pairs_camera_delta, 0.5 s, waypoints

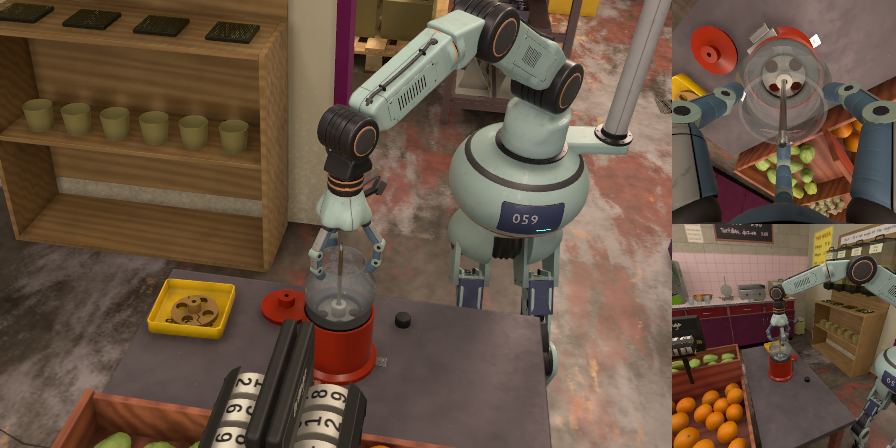R 9 64 1318, -4 82 57, 28 55 -78, 86, tips 0 -53 147, 44 25 146, -43 24 146. Camera 1786, 3 -83 -56

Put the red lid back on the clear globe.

position x=-4 y=-38 z=-17 rotation rx=-0.1 ry=-0.5 rz=-0.2 grip=+14 thumb thumb_x=+0 thumb_y=-5 thumb_z=+0 index index_x=+6 index_y=+3 index_z=+0 middle middle_x=-7 middle_y=+4 middle_z=+0
